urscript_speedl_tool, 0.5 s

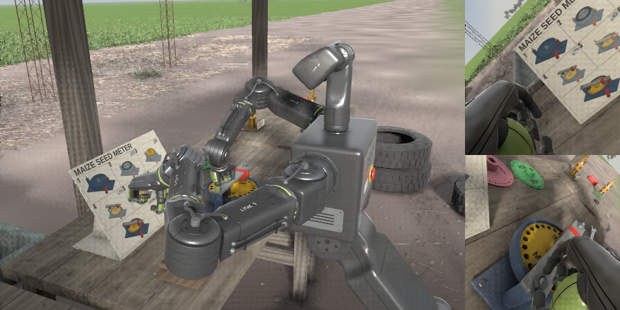R -59 615 1311, 1 100 9, 10 -9 99, 13, tips 18 27 106, 17 67 108, 6 43 73, -10 41 63, -21 39 58. L -239 513 990, -24 96 10, 83 26 -49, 15, tips 17 -26 106, 17 -69 108, 6 -43 74, -10 -40 66, -22 -39 60. Base. Camera 714, -1 35 94, 100 2 0

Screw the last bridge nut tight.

speedl(in_tool([0.008, 0.003, 0.000, 0.00, 0.17, -1.85]), a=5) # right
rq_move(221) # right
set_thumb([0.000, 0.000, 0.000]) # right
set_index([0.000, 0.000, 0.000]) # right
set_middle([0.000, 0.000, 0.002]) # right
set_ring([0.000, -0.002, 0.004]) # right
set_little([0.000, 0.000, 0.000]) # right
speedl(in_tool([0.000, 0.000, 0.000, 0.00, 0.00, 0.00]), a=5) # left
rq_move(214) # left
set_thumb([0.000, 0.000, 0.000]) # left
set_index([0.000, 0.000, 0.000]) # left
set_middle([0.000, 0.000, 0.000]) # left
set_ring([0.000, 0.000, 0.000]) # left
set_little([0.000, 0.000, 0.000]) # left
set_base([0.000, 0.000, 0.000])
